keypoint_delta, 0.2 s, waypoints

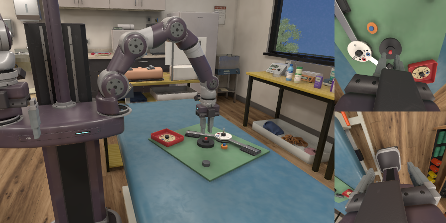R -366 242 516, 0 100 0, -95 0 -30, 94. L 184 437 1003, 1 100 0, -97 1 -26, 24. Base. Camera 518, 0 33 94, 100 -1 0

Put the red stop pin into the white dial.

R499500500501500500501500500 L499500500501500501501500501 B500500500
